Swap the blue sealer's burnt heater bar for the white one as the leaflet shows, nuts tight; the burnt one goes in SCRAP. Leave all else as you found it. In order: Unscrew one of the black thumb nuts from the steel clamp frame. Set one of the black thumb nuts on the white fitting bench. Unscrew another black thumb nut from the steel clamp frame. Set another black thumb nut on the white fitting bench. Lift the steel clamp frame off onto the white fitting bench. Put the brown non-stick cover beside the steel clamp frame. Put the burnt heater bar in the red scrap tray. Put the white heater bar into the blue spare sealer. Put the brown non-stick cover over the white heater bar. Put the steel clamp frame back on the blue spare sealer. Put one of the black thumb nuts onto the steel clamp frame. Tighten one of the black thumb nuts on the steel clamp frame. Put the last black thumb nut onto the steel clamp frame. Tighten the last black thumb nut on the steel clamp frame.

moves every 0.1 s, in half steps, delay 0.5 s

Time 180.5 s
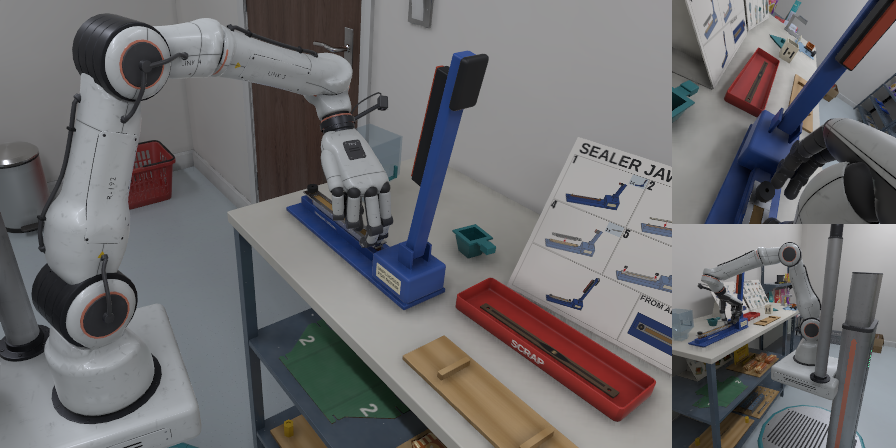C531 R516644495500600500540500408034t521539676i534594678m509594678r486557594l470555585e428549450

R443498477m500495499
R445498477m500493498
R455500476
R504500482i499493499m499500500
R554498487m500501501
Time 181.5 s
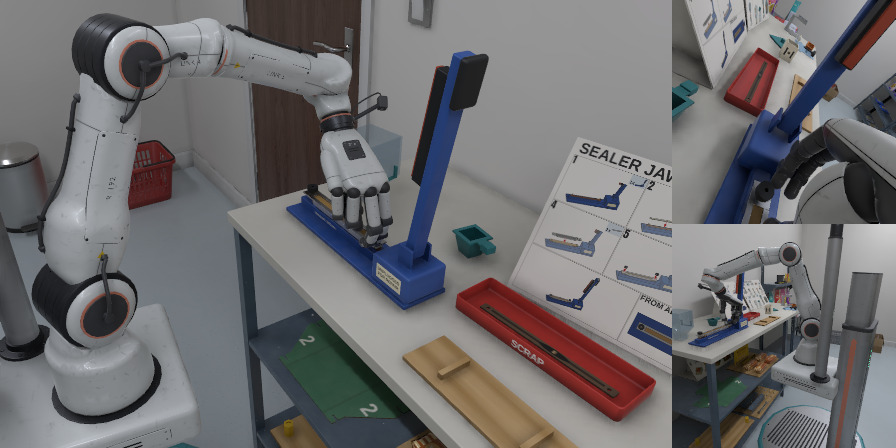C531 R515644494500600500540500408034t521539676i534594678m509594677r486557594l470555585e428549450

Rm500503500
Rm500503501
hold
hold
R521498527
R538500551m500503501
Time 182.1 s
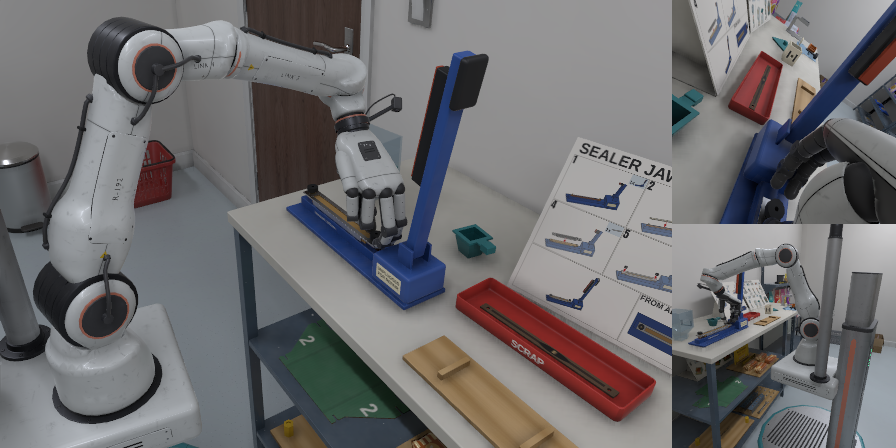C531 R520644494500600500540500408034t521539676i534594678m509594677r486557594l470555585e432551452

R512502536m500500501
R472500500m500499500
R450496480m500497499
R445498477
R448498477m499493497
R457500476m499497499
R506498483i498493499m500500501
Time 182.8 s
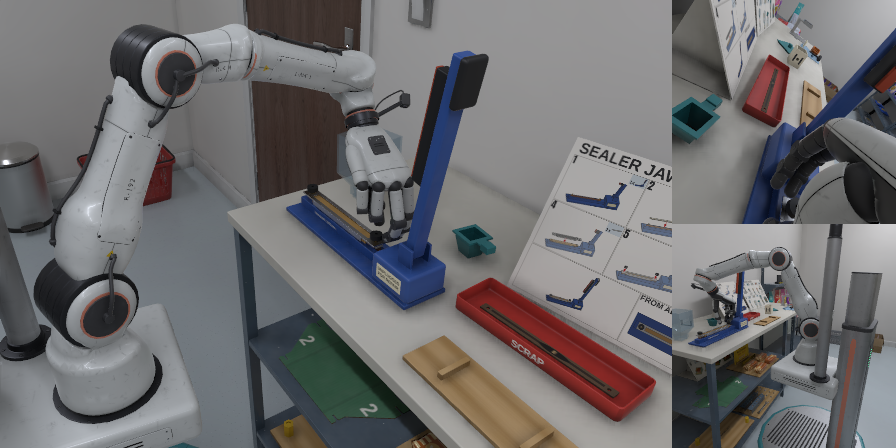C531 R524644501499600499539500408036t521539676i534594678m509597679r486557594l470555585e436554457

R558498491m500501501
R574500522i500499500
R554500547i500501500
R510498532
R470498500i500501500
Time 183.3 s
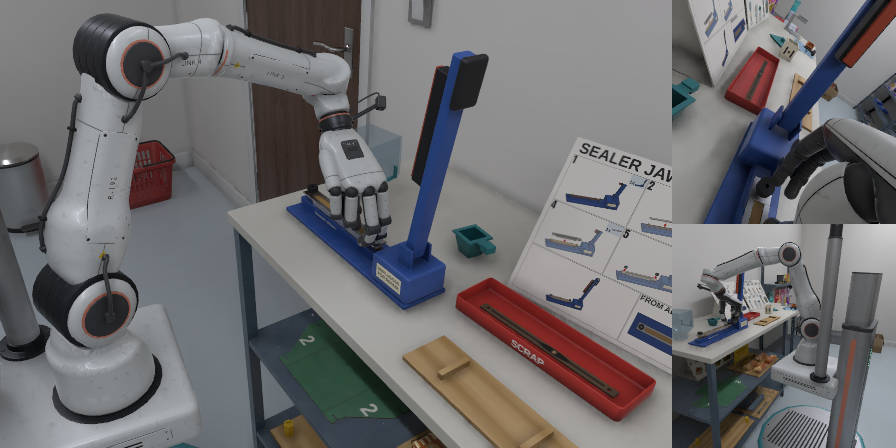C531 R512644495501600500540500408035t521539676i534596678m509593677r486557594l470555585e427549450

R448496479
R443498477
R446498479m500493498
R457500476
R505500480i499493499m501500500
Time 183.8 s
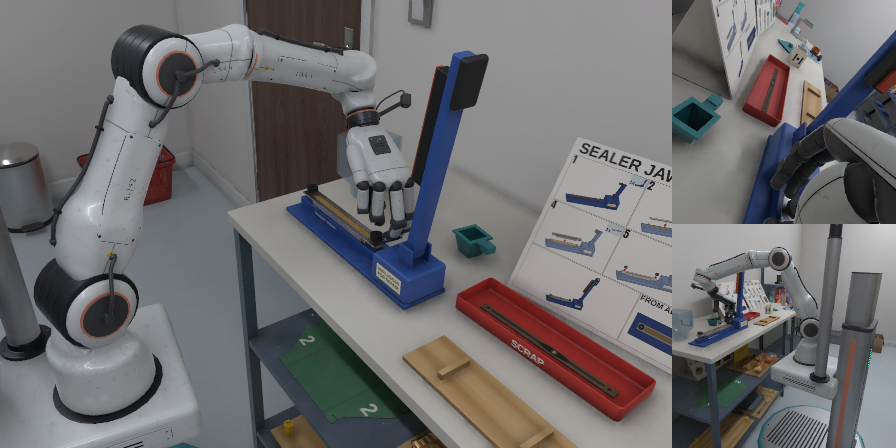C531 R524644501499600499539500408035t521539676i533594678m509596678r486557594l470555585e437554457

R558498491m500501500
R572500521i500499500
R552500547i500501500
R510500532
R470498500
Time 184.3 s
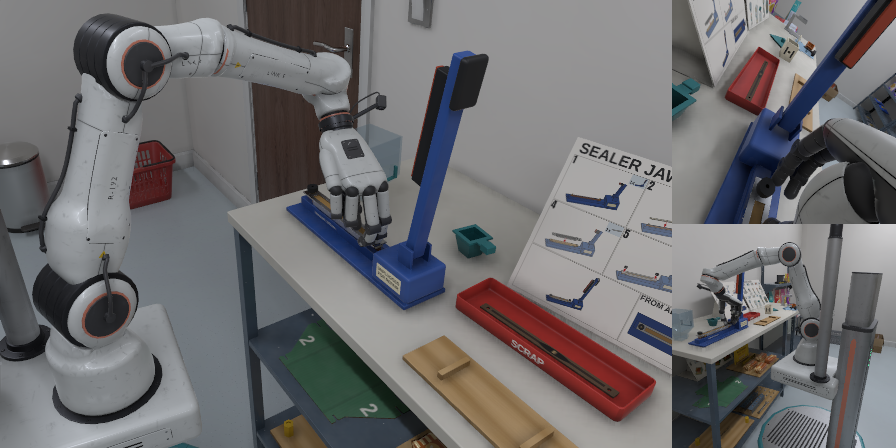C531 R512644495501600500540500408035t521539676i534597678m509593678r486557594l470555585e428549450

R448496479
R441498476
R445498477m499493498
R455500476i499496499
R505500480i499493499m500500501
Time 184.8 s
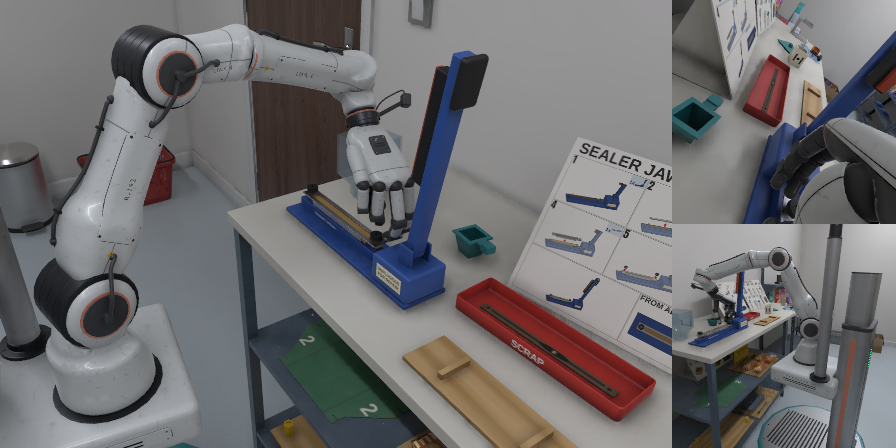C531 R524644501499600499539500408035t521539676i533594678m509595678r486557594l470555585e437554458

R558498491m500501501
R572500521i500499500
R552500547i500501500
R508500531
R468498500
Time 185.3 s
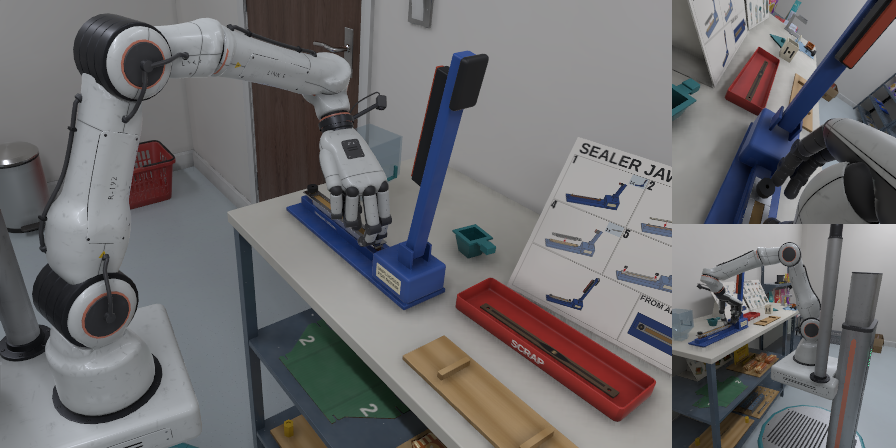C531 R512644495501600500540500408035t521539676i534597678m509594677r486557594l470555585e428549450

R448496479m500499499
R441500476m499495498
R445498477m499493497
R455500476i499495499m500497499
R504498486i499492499m500500501
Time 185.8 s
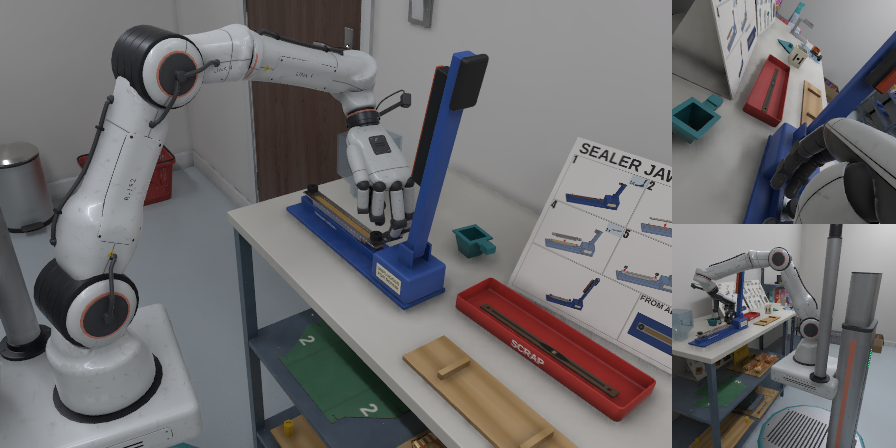C531 R524644501499600499540500408036t521539676i534595678m509596679r486557594l470555585e437554457

R547498498500496502500m500501501
R544500500498476502500i500499500
R516500498500452500500
R497496496500430498500i500501500
R495496495500416498500
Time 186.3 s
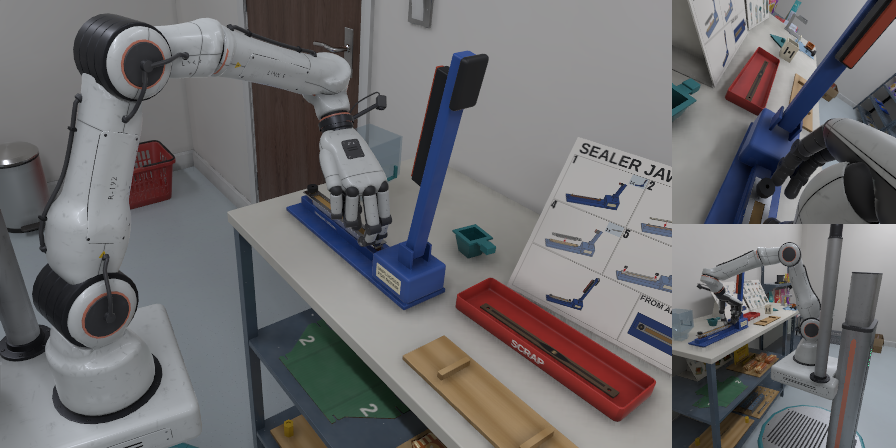C531 R512644495501600500540500408036t521539676i534597678m509594677r486557594l470555585e428549450

R494498497502422498500
R495498495502440498500
R497498496502466498500
R496496498
hold
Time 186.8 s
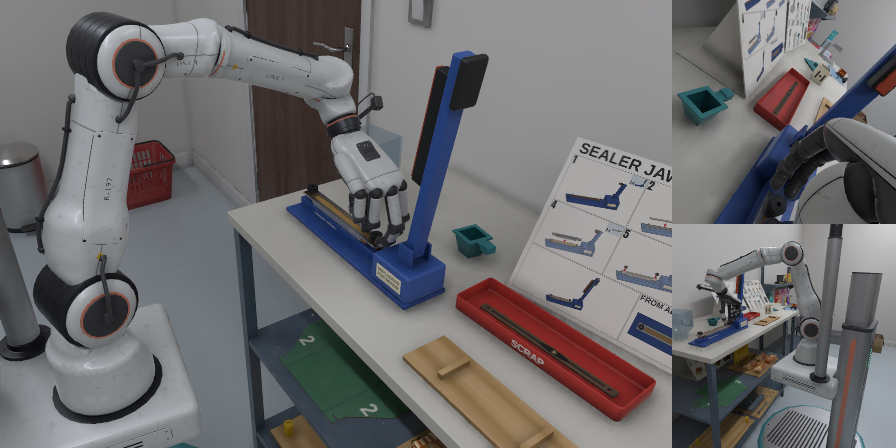C531 R519644495499600499567500426034t521539676i534594678m509594678r486557594l470555585e425547446

hold
R498502498t500501500i500497500m500497500
R500504498t500507501i500492500m500492500
Rt500510501i500488500m500488500
Rt500511500i500495500m500495500
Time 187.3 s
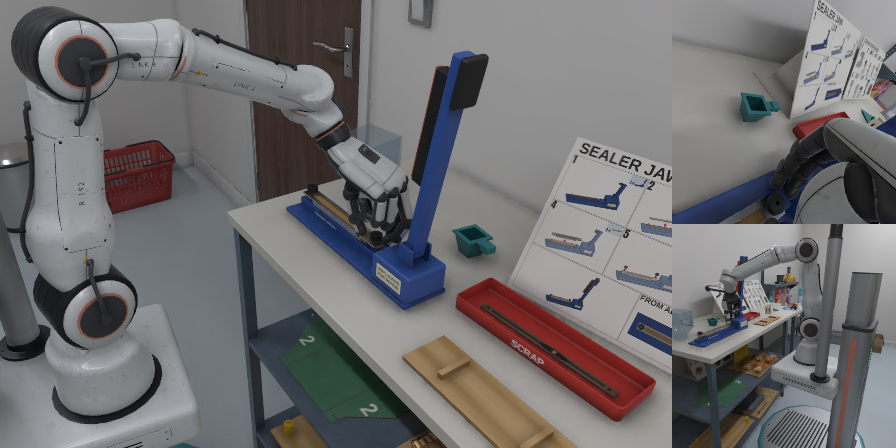C531 R519644495499600499593500463035t521539676i534594678m509594678r486557594l470555585e416544436

Rt500505500i500500499
R498500500500502500500t500505498i499495498m500496498l500500499
R498500498500518500500t501517494i498488497m500489496r500500496l500500497
R500498498500536500500t503527489i497482495m499484493l501500496
R500498500500552500500t504530488i496482494m499484493r500500496l501501496
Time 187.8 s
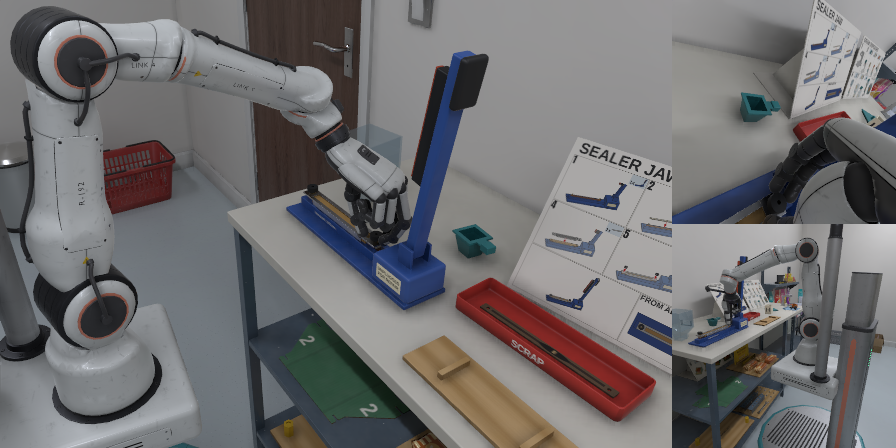C531 R519645495500600500593500463021t521545677i534587678m509587678r486557594l470555585e416544436

R500498500500564500500t505531488i496482494r500500496l501501496
R500498500500570500500r500500496l501501496
R500498500500572502500r500501496l500501497
R500498498500572502500r500501496l500501497
R500498498500568502500
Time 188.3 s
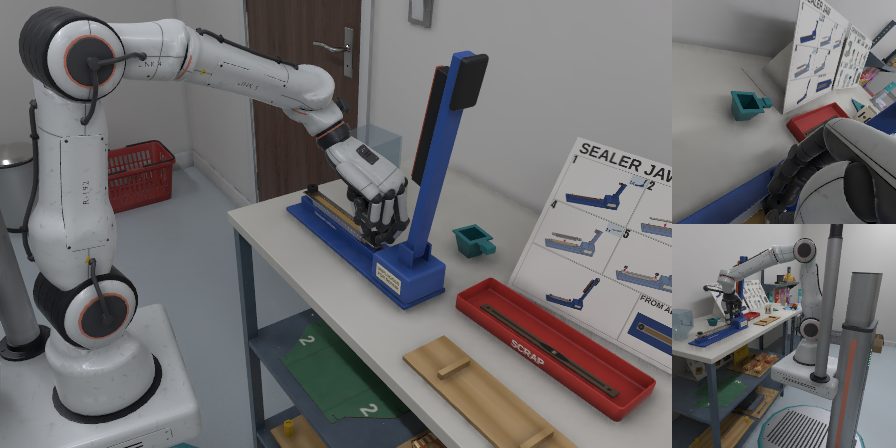C531 R519645495500600500587500450014t520549676i534585678m509583678r486557591l470555582e418545438

R500498498500558502500t508530489i497484494m499486494r499501496l500501497
R500498498500546502500
R498498498502526502500t509528490r499502498l500501498
R499498496502508502500t510527490i496486495m499487494r500502498
Rl500501499
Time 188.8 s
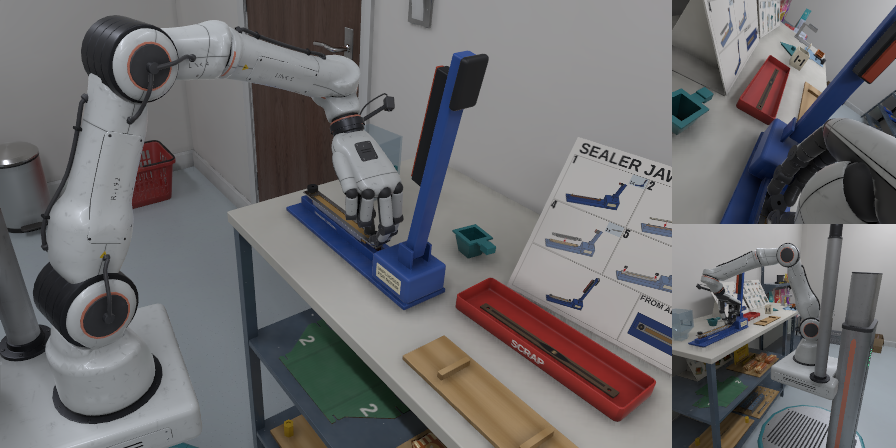C531 R519645495501600500539500408013t518549676i534584678m509583678r486558584l470557576e432551452

R498498498t510526491r500502499
Rt508520494i497490496m500490496
Rt503507499i499496499m500497499r500499500
Rt500499500i500501500m500501500
Ri500501500r500499500
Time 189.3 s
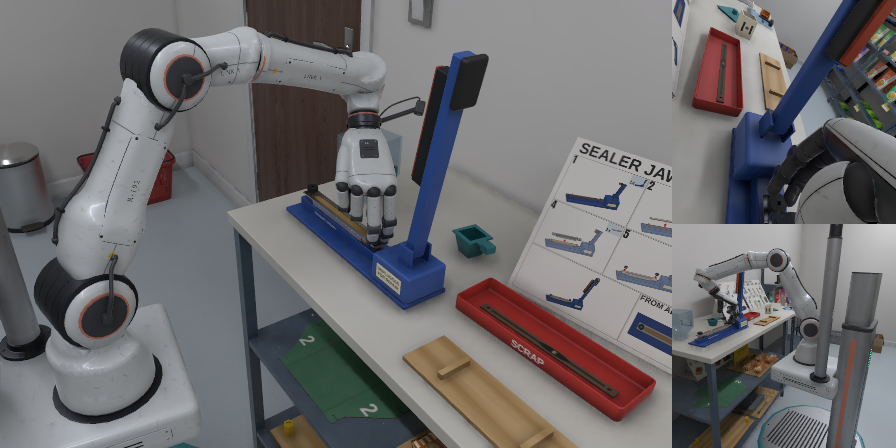C531 R519644496500600500506500400013t517549676i535583678m508584678r486559580l469559573e439556458

Rt500499500i500502500m500501500
Rt501498500i500502500m500502500
Rt501495500i500506500m500506500r500499502l500499502
Rt502490500i500511499m500510500l501497504
Rt503493500i499508500m501508500r500498508l501497508
Ri498504500r500499506l501499505
Rl500500503
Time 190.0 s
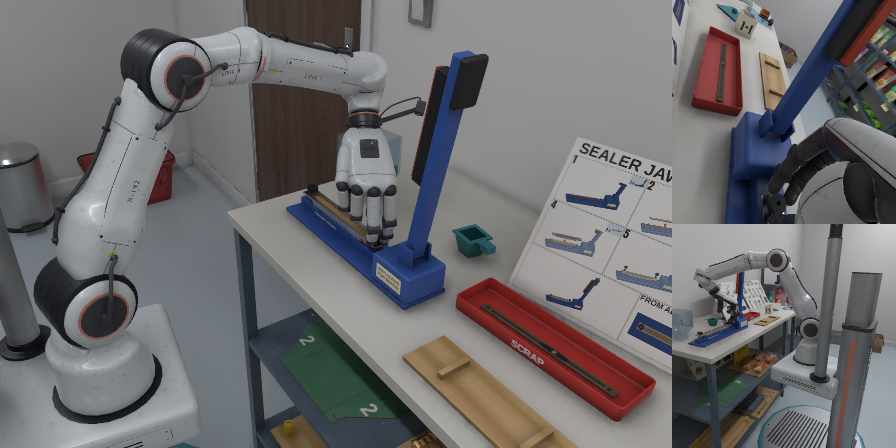C531 R519644495500600500506500400019t517546677i536586679m508586678r486560580l469560572e440556458

Ri499499500r500500503l500500502
R498496498l500500502
R498478498r500500503l501500502
R498456498r500500503l501500502
R494432497500498500500r500500503l501500502
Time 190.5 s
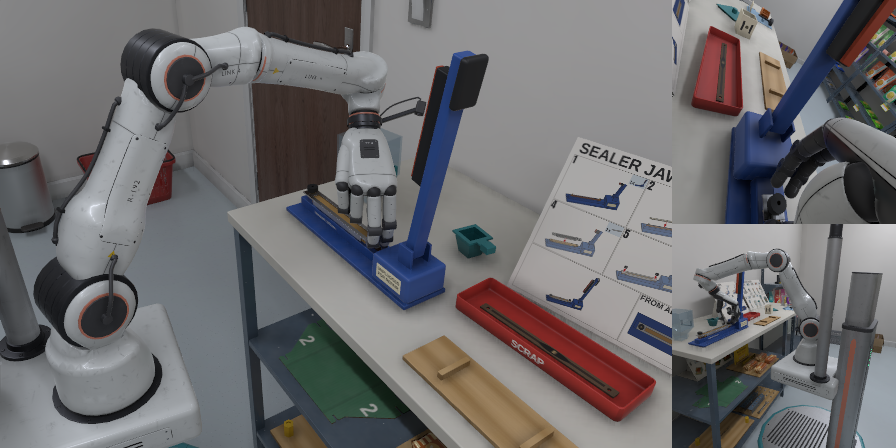C531 R519644496500600500506500400037t521538676i534596678m509596678r486558587l469557580e440556458

R490416499500494500500r500500503l500499502
R475418505500484500500l500499501
R465434508500474500500
R473462505498480500500
hold
hold
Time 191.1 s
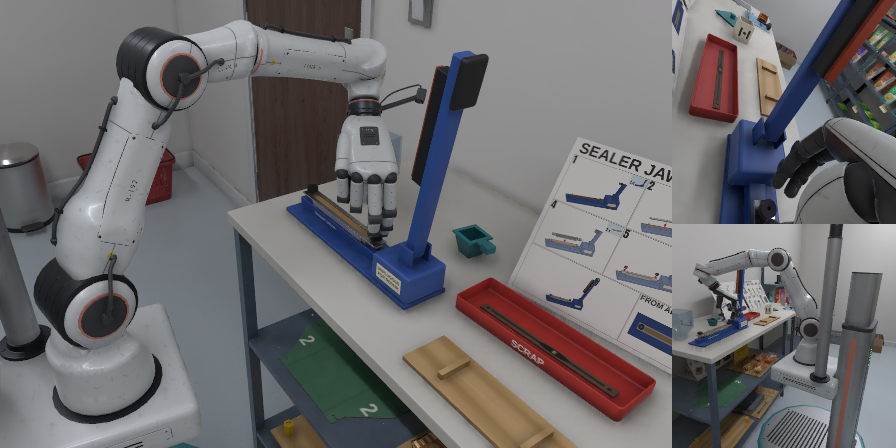C531 R519636495500600500506500400037t521537676i533595678m509596678r486557592l470556583e438555457

R500500498
R494498497502498500500t500497500i500503500m500502500
R477494503502486500500t500492500i500508500m500508500
R459490509500472500500t501487500i500513500m500513500
R448490510500466500500t501484500i500516500m500516500
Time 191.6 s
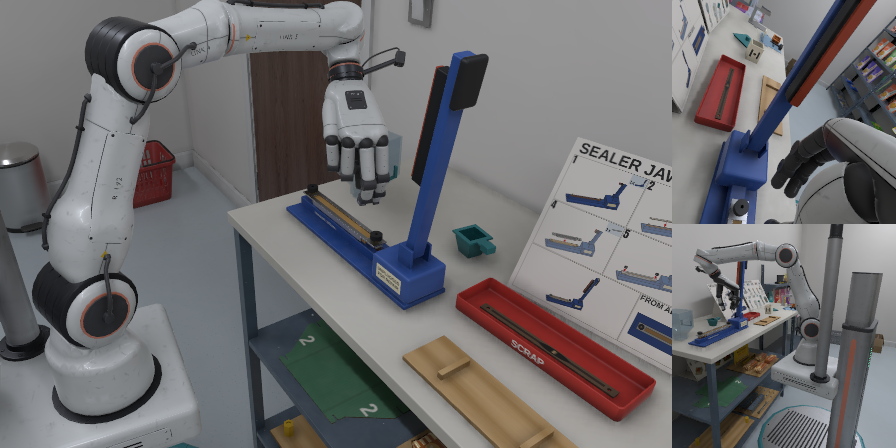C531 R513622497500600500520500402037t521537676i533595678m509596678r486557594l469555584e431551453

R450494510500464500500t500483500i500517500m500516500
R450494510500466500500t500487500i500513500m500512500
R453494508500468500500
R463496505500474500500
R473498505502482500500
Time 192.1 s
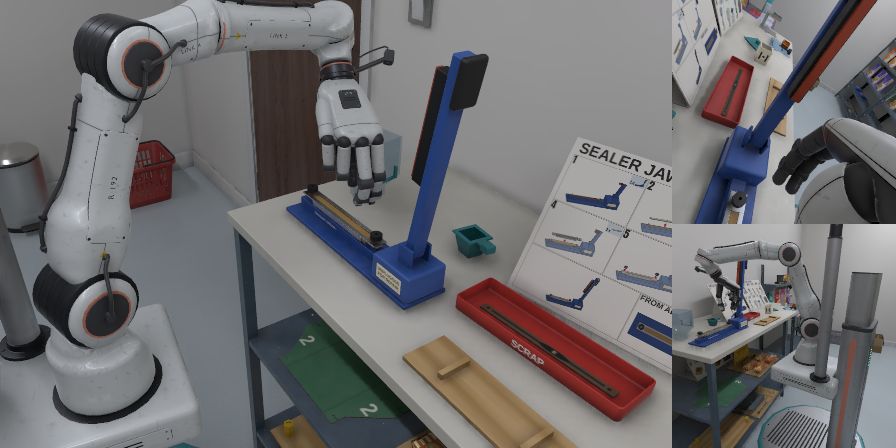C531 R509622498500600500531500405054t521529677i533604678m509604678r486557594l469555584e427549450

R486498502502490500500
hold
hold
hold
hold
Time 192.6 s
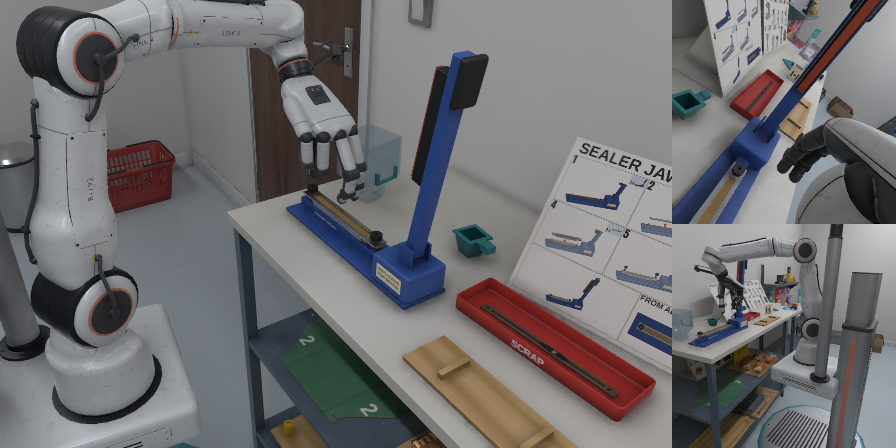C531 R497620501500600499558499419090t521511677i533622678m509622678r486557594l469555584e415545440

hold
hold
hold
hold
hold
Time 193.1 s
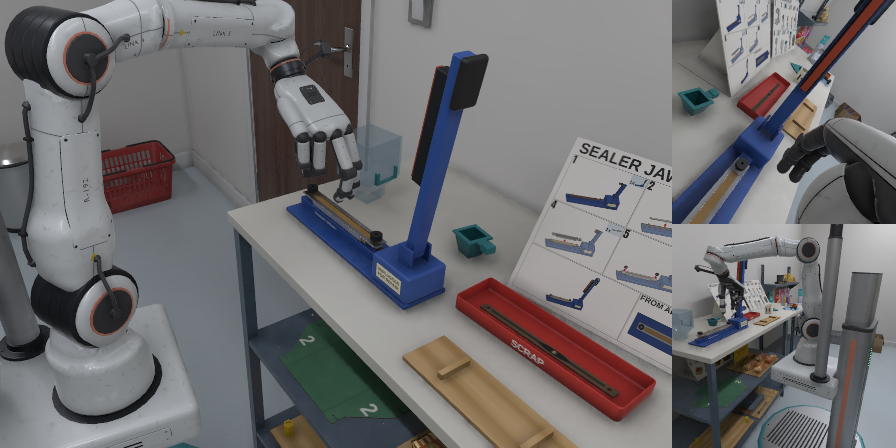C531 R495620502500600500562500422090t521511677i533622678m509622678r486557594l469555584e414544438

hold
hold
hold
hold
hold
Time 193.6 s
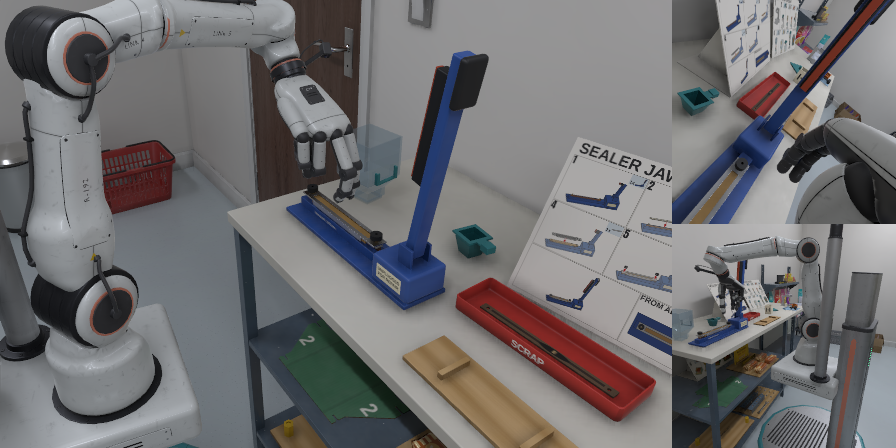C531 R495620501500600500562500422090t521511677i533622678m509622678r486557594l469555584e414544438

done
